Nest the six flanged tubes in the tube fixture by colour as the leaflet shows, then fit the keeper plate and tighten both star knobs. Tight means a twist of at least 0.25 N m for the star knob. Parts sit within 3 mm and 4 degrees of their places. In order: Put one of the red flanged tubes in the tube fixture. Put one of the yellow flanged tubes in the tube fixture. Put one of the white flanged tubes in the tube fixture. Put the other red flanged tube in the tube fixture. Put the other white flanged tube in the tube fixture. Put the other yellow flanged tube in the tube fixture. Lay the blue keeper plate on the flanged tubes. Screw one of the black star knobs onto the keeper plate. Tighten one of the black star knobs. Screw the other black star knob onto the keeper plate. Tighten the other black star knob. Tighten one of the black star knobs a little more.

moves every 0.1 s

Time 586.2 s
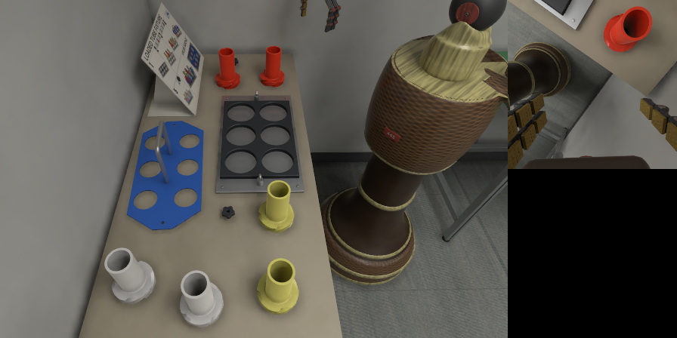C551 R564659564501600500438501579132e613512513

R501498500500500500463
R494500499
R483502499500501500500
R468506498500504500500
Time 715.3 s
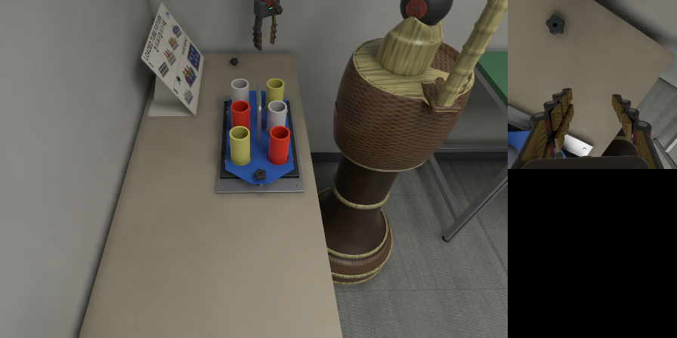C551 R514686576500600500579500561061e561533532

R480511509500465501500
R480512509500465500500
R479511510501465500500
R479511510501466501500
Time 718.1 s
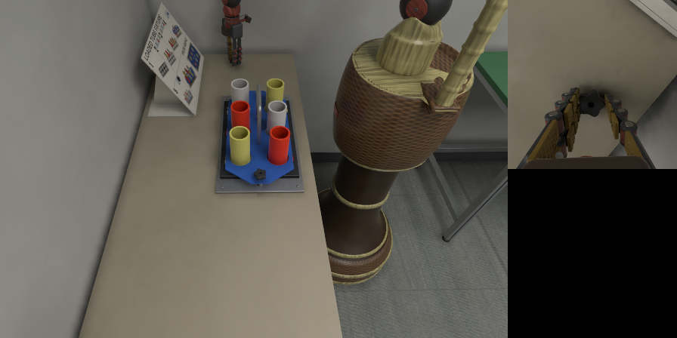C551 R480717593500600499440501580037e540574544

R505476496501498500500
R513469487501492500490
R524472476500485499500
R530476468500477499500
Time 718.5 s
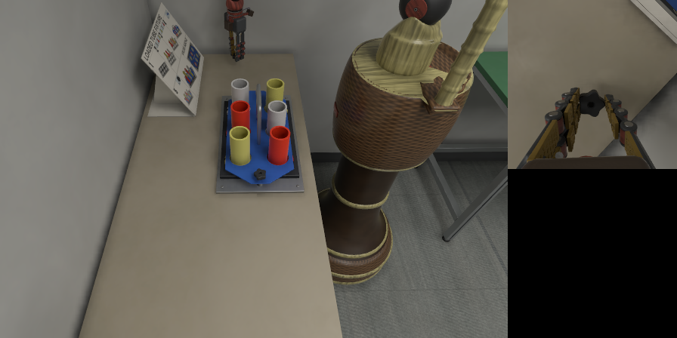C551 R485707589500600500432500573037e543562541

R530480466500471499500
R528484463500467499500
R526485462499466499500
R524486461499467499500
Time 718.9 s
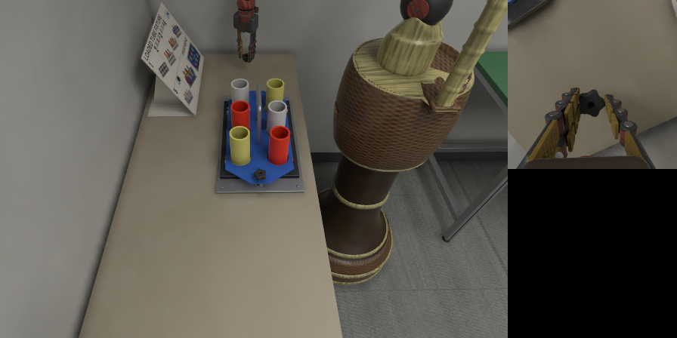C551 R496700574500600501407500537037e548548533

R522487459499467499500
R519488457500467500500
R516488456500467500500
R514489455500467499500
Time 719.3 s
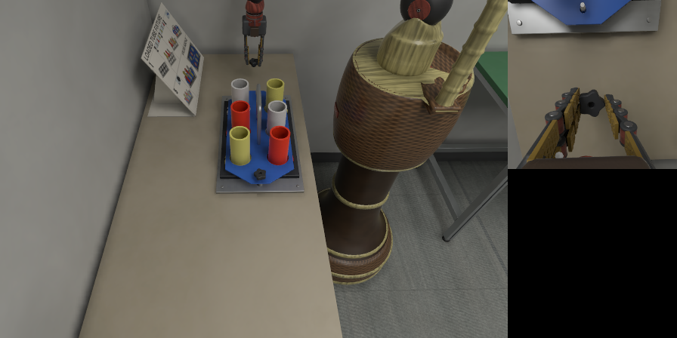C551 R504696557499600501401500490037e552538524

R511489455500467499500
R508491453500467499500
R504493453499468500500
R502497451499471500500
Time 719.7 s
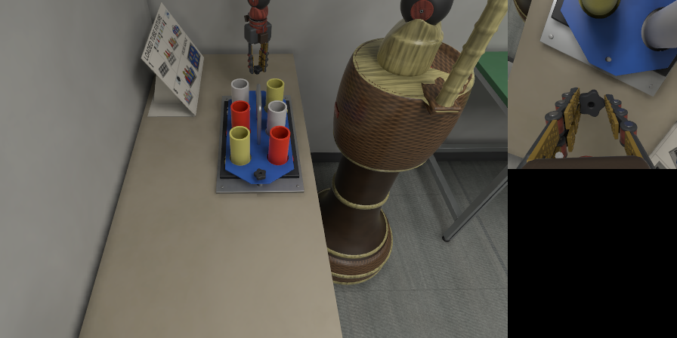C551 R507692538500600502416501446037e553531513

R500500453499475500500
R499506464500483500500
R500512478499492500500
R500516490
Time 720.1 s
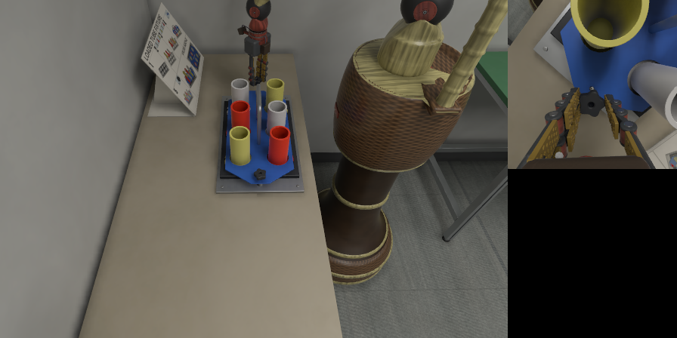C551 R507695523500600501433501426037e550531505

R501513498
R501507501
hold
hold
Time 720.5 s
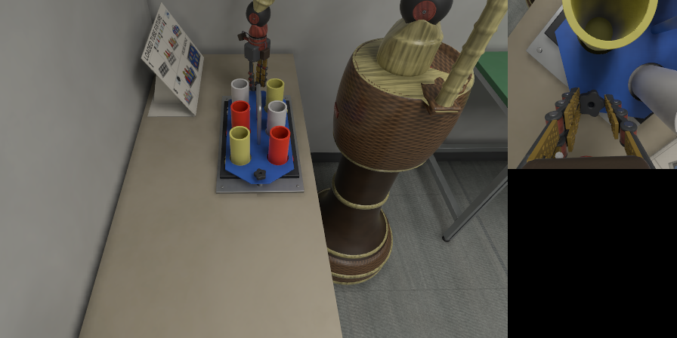C551 R507699523500600500433500426037e548534506

hold
R501498500
R502499502
R502500502
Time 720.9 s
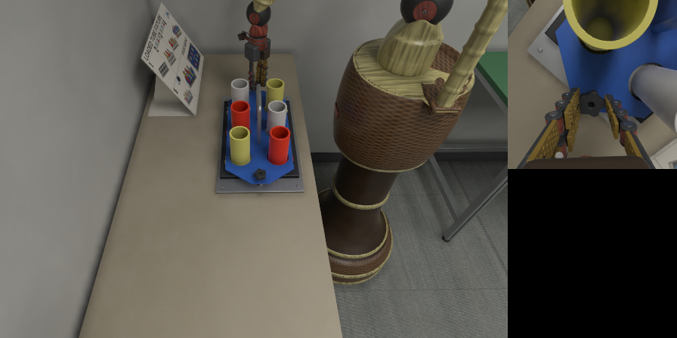C551 R507699523500600501433500426037e548534506

R502500501
R502501500
R501503500
R501504499
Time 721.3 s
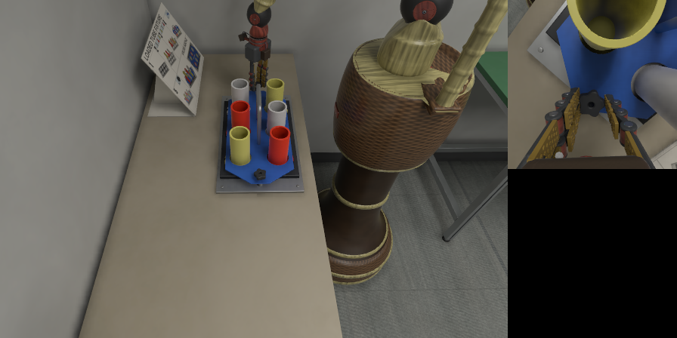C551 R507701524500600500433500426037e548535507

R501504499
R501504499
R501506500
R501506500
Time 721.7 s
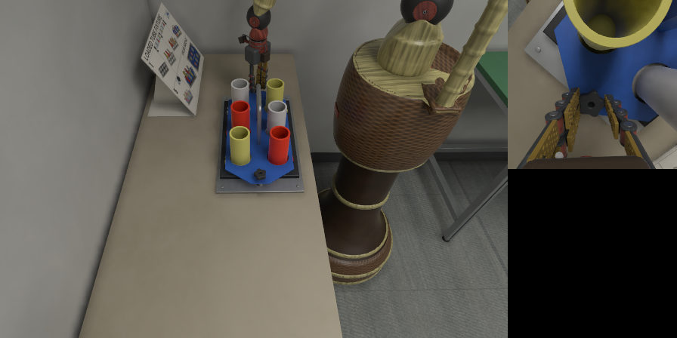C551 R507703524500600500433500426037e546537507

R501505500
R501502500
R501498500
hold
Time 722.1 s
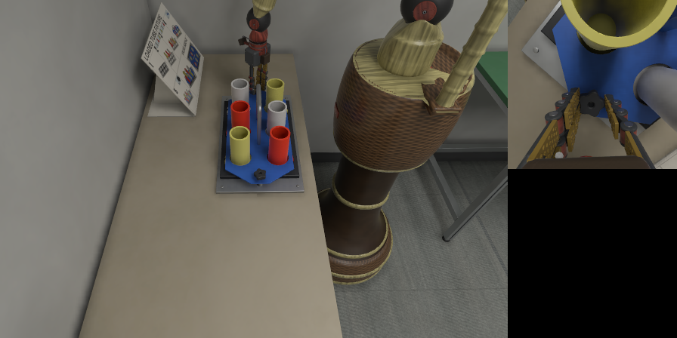C551 R507704523500600500433500426037e546538508

hold
hold
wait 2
R501498501501522500500
R501498501501544500500
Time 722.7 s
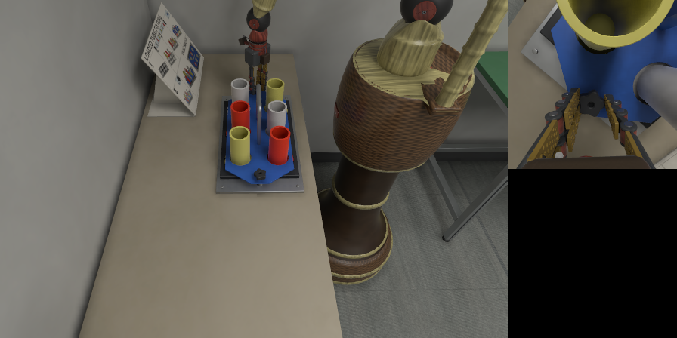C551 R507704523500600500426500433037e546538508

R501498501500556500500
R501498501500557500500
R501498501500557500500
R502498502500556500500
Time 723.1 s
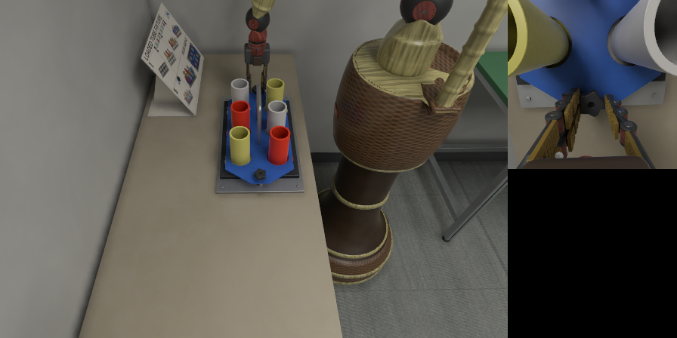C551 R507704524500600501400500506037e546539507

R502498502500556500500
R502498501500557500500
R503498501500557500500
R503498501500557500500
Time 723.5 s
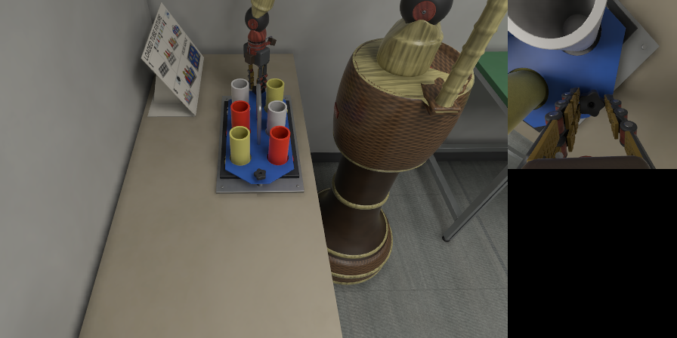C551 R506704524501600500435500576037e546539508

R503498501500557500500
R503498501500557500500
R503498500500556501500
R503498500500556501500
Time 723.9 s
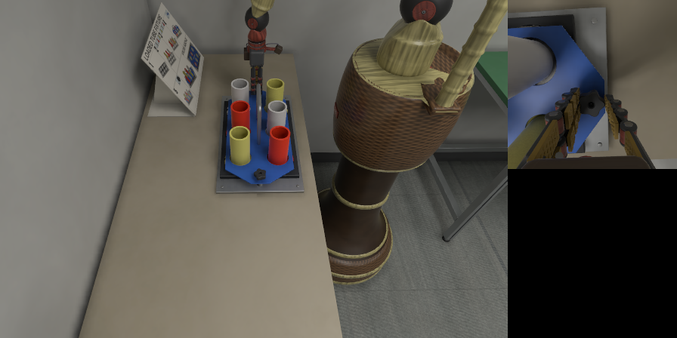C551 R507704525501600500509500600037e546539508

R503498500499557501500
R503498499499557500500
R503498499499557500500
R503498499499556500500
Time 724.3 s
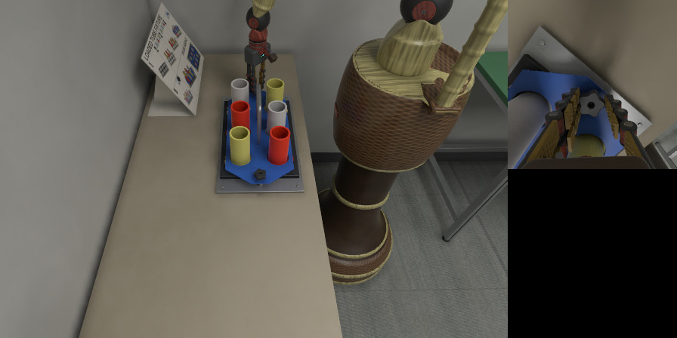C551 R507704525500600499571500570037e546539508

R503498499499556501500
R503498499499556501500
R502498498499556501500
R502498498500556501500
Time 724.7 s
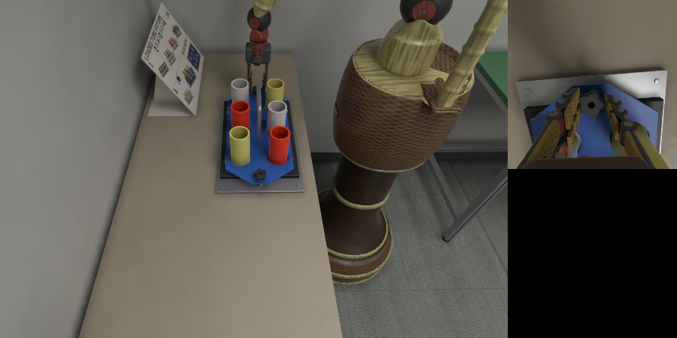C551 R508705524500600499600500498037e546538509

R501498498500556501500
R501498499499556501500
R501498499500556501500
R501498499500556501500
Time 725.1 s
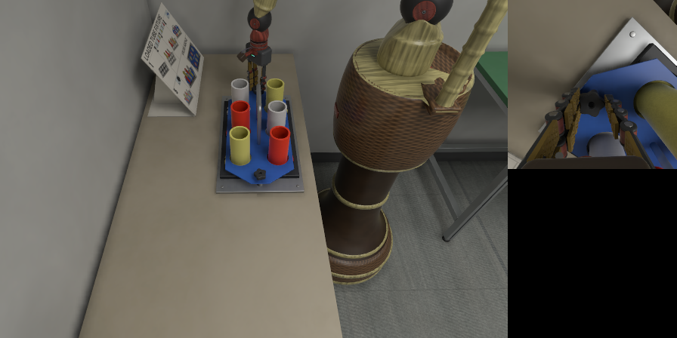C551 R508705524500600500561500421037e546538508

R500498499500556501500
R500498499500553501517
R501498500500535501500
R501498500
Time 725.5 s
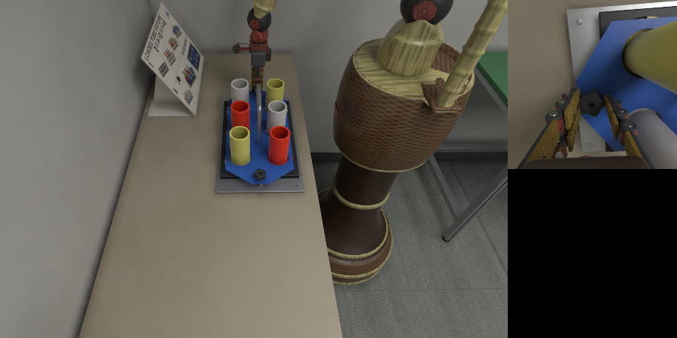C551 R507705524500600500496500400037e546538508

R501498500500503500500
hold
hold
R501499499500496501500
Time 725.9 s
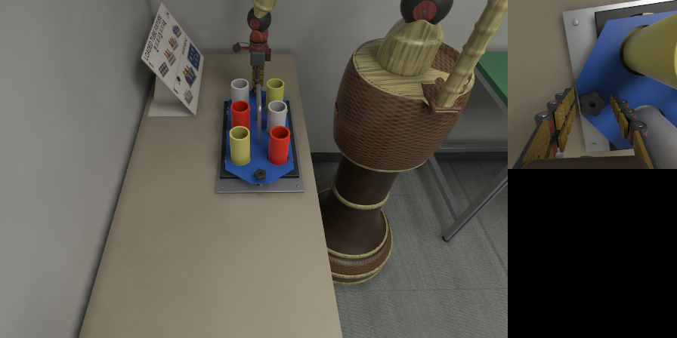C551 R507704524500600500494500400054e546538508

R501499499500476501500
R502498500501455500500
R502498500501444500500
R502498500500441500500
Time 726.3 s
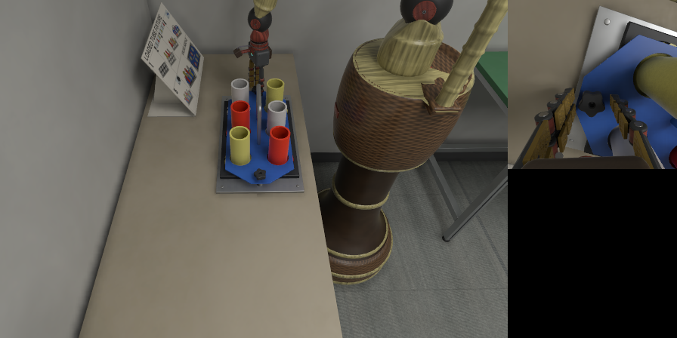C551 R508705524499600500544501410054e546538508

R502499500500441500500
R501498501500441500500
R501498500501442500500
R500498500501442500500
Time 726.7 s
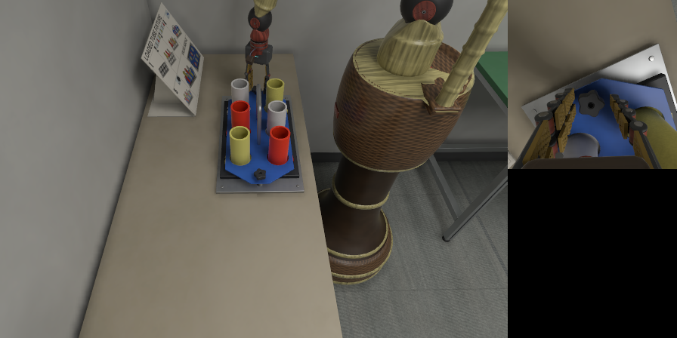C551 R508705524499600499596500473054e547538509

R500498500501441500500
R500498500500441500500
R500498500500441500500
R500499500500442500500
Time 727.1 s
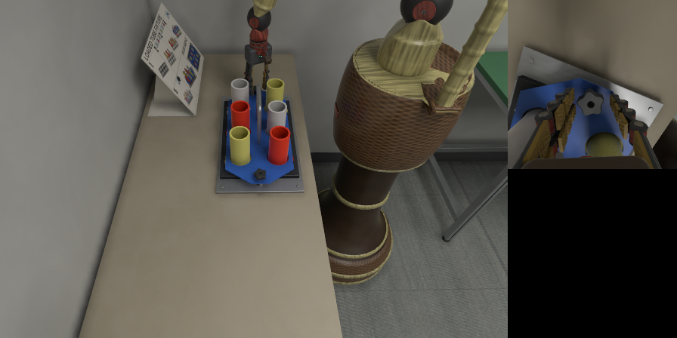C551 R507704525500600499584501554054e547539509

R500499500501442500500
R501499499501441500500
R500498499501441500500
R500498499500441500500
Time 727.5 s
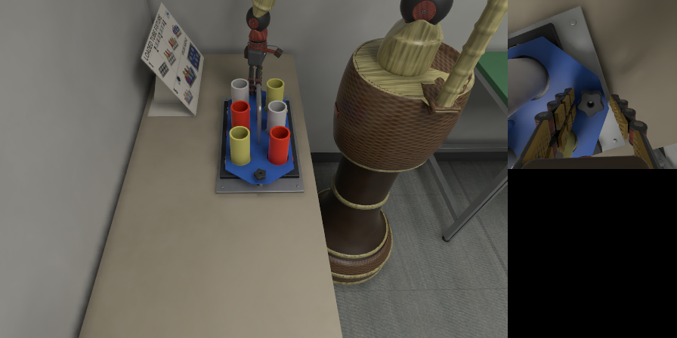C551 R507705525501600499516500599054e546539508

R500498499500442500500
R501498499501442500500
R501498498501441500500
R501498498501441500500
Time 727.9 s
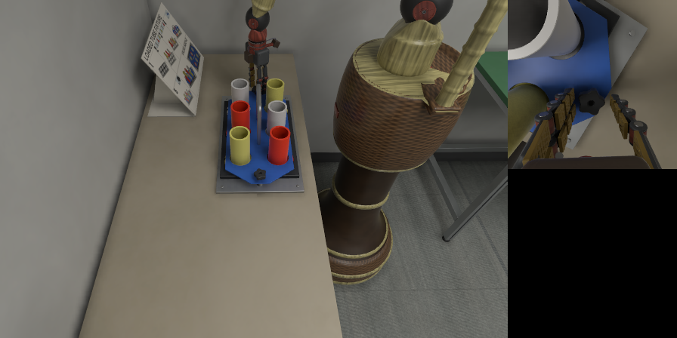C551 R507704525501600500446500584054e546539508

R501499498500442500500
R501499498500442500500
R501499499500442500500
R501498499501445500475
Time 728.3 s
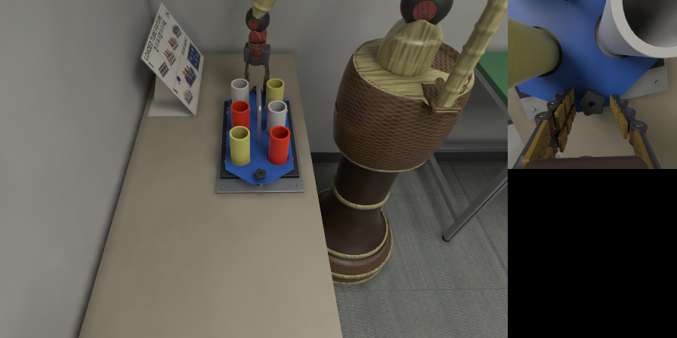C551 R507705524501600500400501506054e546539508

R502498499501464500500
R502498499500485500500
R501498499
hold
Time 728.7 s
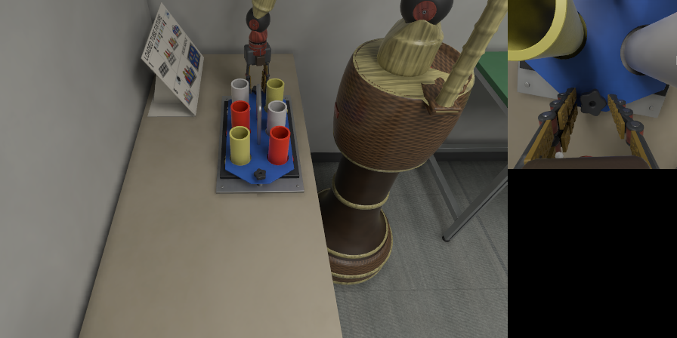C551 R507705524500600501404501474045e546539507

hold
R502499500500500500500
hold
hold
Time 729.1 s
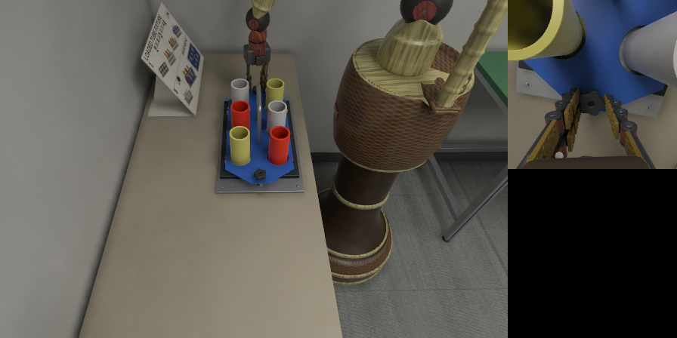C551 R507705524500600501404500474037e546539507

R502499500500523500500
R502499500500547500500
R502499500500558500500
R502499500500559500500
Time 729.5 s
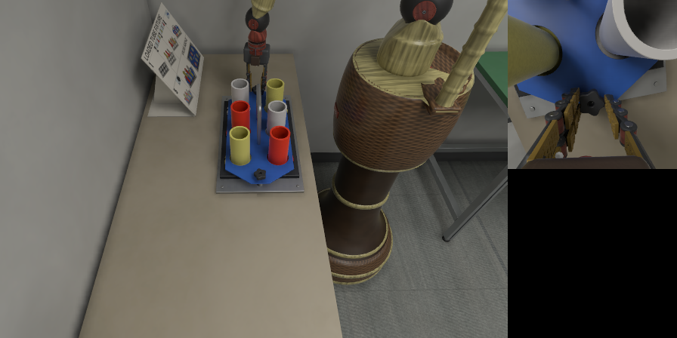C551 R507705524501600501403501525037e546539507

R502499500500559500500
R502499500500559500500
R502499500500559500500
R502499500500559501500
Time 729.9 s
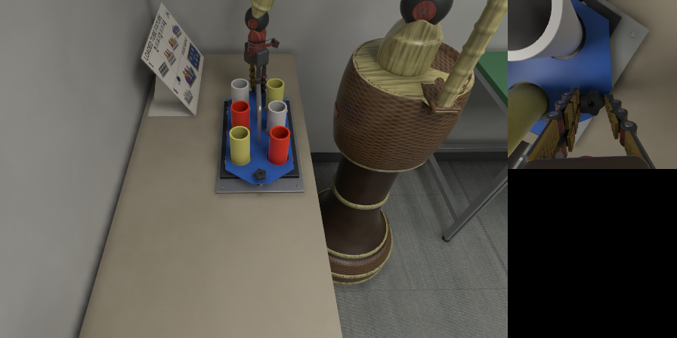C551 R507705524501600500454500589037e546539508

R502499500500559501500
R502499500500558501500
R502499500500558501500
R502499500500559501500
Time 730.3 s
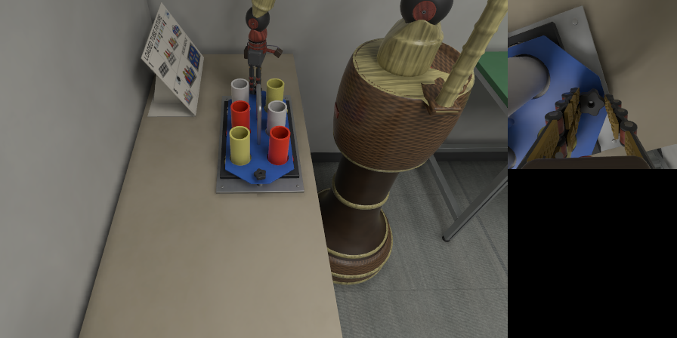C551 R507705525501600500524500597037e547539508

R502499500500559500500
R502499500499558500500
R502499500500558501500
R502499499500558501500
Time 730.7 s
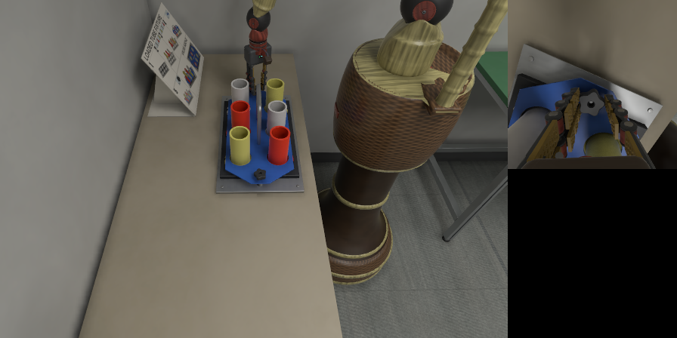C551 R507705524500600499593500538037e547539508

R502499499500559501500
R502499499500559501500
R502499500500559501500
R502499500500558501500
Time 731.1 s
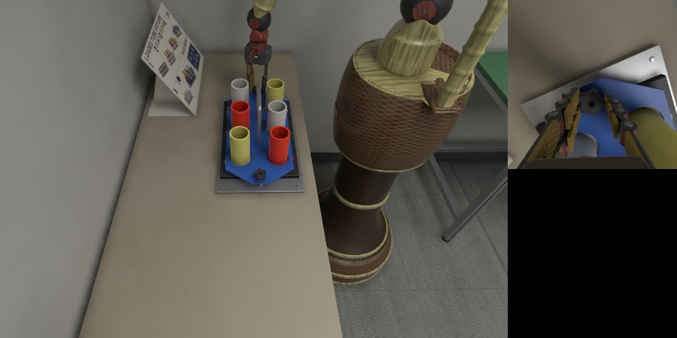C551 R507705524500600500590500456037e547539508

R501499500500558501500
R501499500500558501500
R501499500500559501500
R501499500500555501517
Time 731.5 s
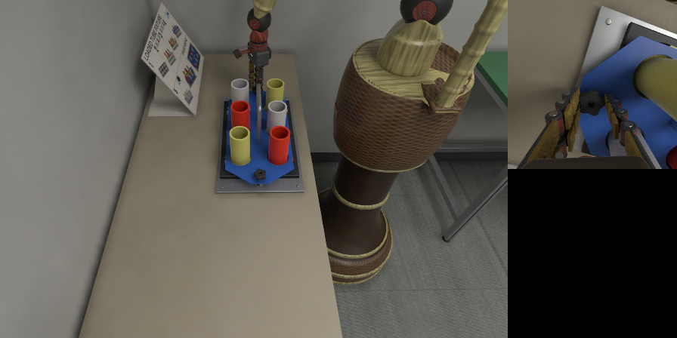C551 R507705524499600500528500404037e547539508

R502499500500536500500
R502499500500515500500
hold
hold
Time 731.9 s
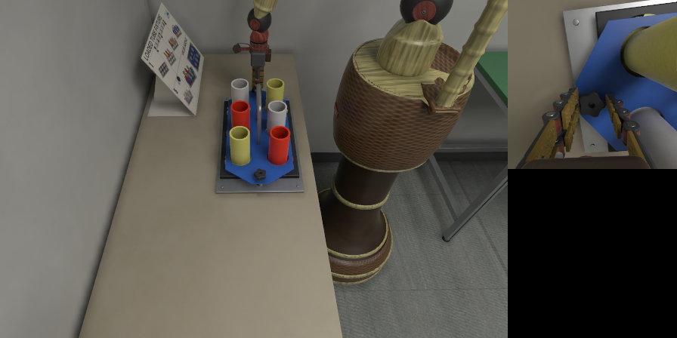C551 R508705524500600500495500400042e546539508

hold
R500498499501496500500
R501498499501477500500
R501498500500455500500
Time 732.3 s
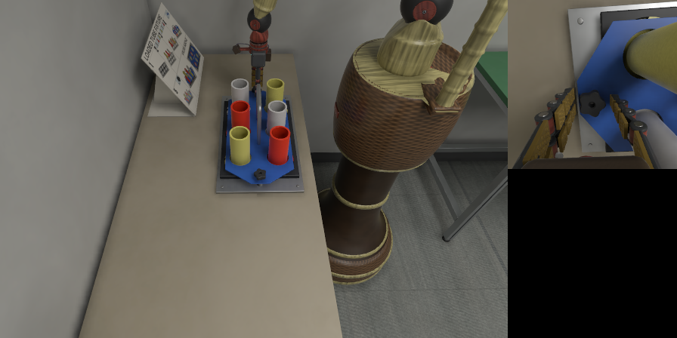C551 R507705524500600501508501400054e546539508

R502498501500444500500
R501498501500442500500
R501498500500441500500
R501498500500441500500
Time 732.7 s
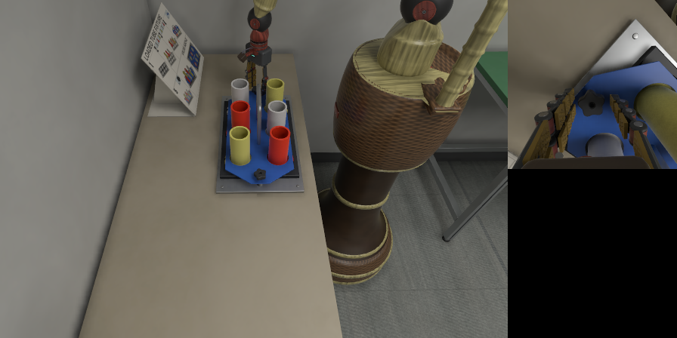C551 R508705524499600500571500430054e547539508

R501499500500441500500
R501499500500441500500
R501499500500441500500
R501498500501442500500
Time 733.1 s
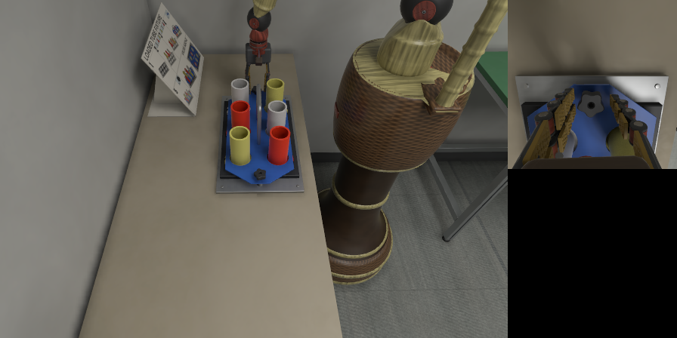C551 R507705525500600499599500517054e547539509

R501498500501442500500
R500498499500442500500
R500499499500441500500
R500498499500441500500
